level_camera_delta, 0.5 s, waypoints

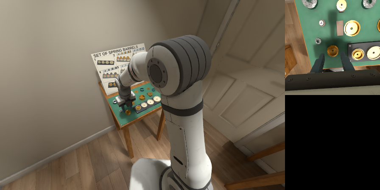R -102 548 434, 0 100 1, 85 0 53, 43. Base. Camera 595, 0 70 72, 100 0 0

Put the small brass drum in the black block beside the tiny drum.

R500529500500500500500 B500500500
